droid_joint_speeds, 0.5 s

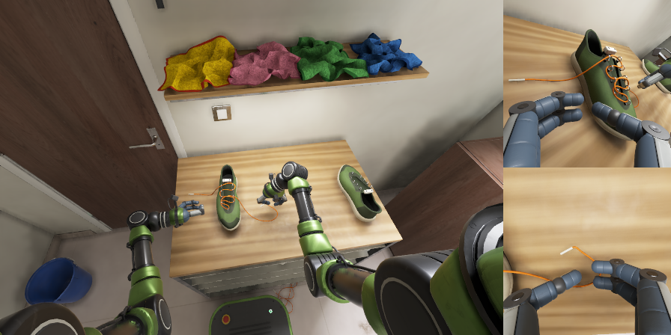R joints 2 10 84 40 -95 89, 527 -165 927, 1 0 -100, 3 -100 0, 13, tips 0 -16 130, 12 14 131, -12 15 131. L joints 18 4 75 81 -102 27, 541 142 973, 55 -67 -50, -52 -74 41, 10, tips 0 14 130, 12 -13 130, -12 -13 131. Torso joints 790. Base. Camera 107 -11 1787, 59 -9 -80, -15 -99 0

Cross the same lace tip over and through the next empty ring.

[0.00, 0.04, -0.05, 0.02, -0.08, -0.09, 0.91, 0.000, 0.004, -0.002, 0.000, -0.002, -0.002, 0.000, -0.003, -0.002, 0.00, 0.00, 0.00, 0.00, 0.00, 0.00, 0.92, 0.000, 0.000, 0.000, 0.000, 0.000, 0.000, 0.000, 0.000, 0.000, 0.000, 0.000, 0.000, 0.000]
